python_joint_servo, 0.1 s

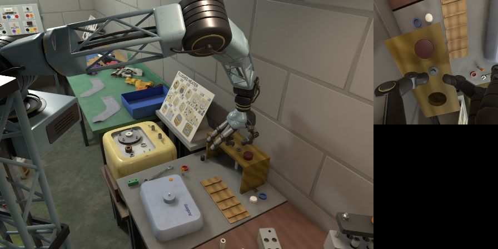R joints 77 72 43 82 -61 50 -125, 546 -642 184, -1 1 -100, -38 92 2, 28, tips 0 -27 158, 30 125 157, 0 25 160, -30 124 157. Torso joints 820. Camera -456 -644 878, 83 19 -52, 23 -97 0
arm.servo_j([1.335, 1.265, 0.754, 1.423, -1.059, 0.874, -2.190])
arm.gripper.move(0.028)
arm.move_thumb(0.000, -0.027, 0.158)
arm.move_index(0.030, 0.125, 0.157)
arm.move_middle(0.000, 0.025, 0.160)
arm.move_ring(-0.030, 0.124, 0.157)
torso.move(0.820)

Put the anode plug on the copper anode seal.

arm.servo_j([1.331, 1.268, 0.744, 1.414, -1.069, 0.860, -2.181])
